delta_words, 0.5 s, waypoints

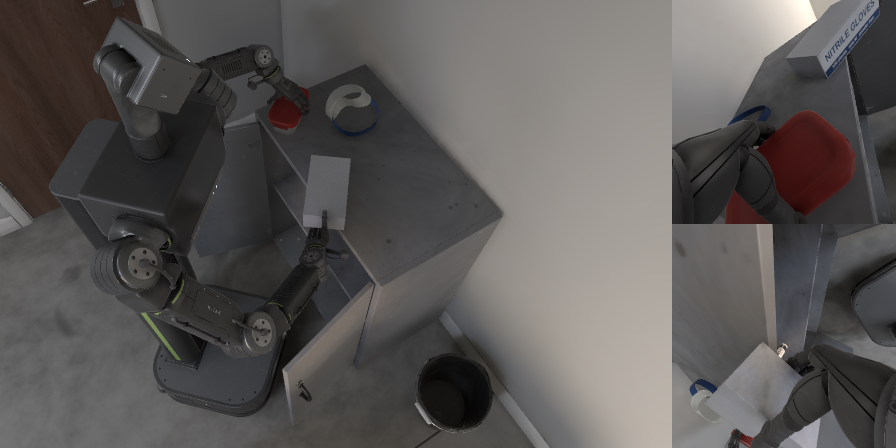R 25 1289 769, 8 -14 99, 1 99 14, 81, tips 13 -10 103, 18 89 104, 3 90 105, -11 90 102, -24 88 86. L -99 1270 1170, -5 100 1, -95 -5 30, 81, tips 13 24 96, 18 -101 97, 3 -101 98, -11 -101 95, -23 -96 79. Camera 2223, 4 86 51, 100 -5 0

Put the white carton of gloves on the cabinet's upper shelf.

R right 1 away 10 tipaway 0t500503501i500497501m500497500r500497500l500498501 L down 2 tipaway 0t500496502i500500500m500502502r500503502l500501501
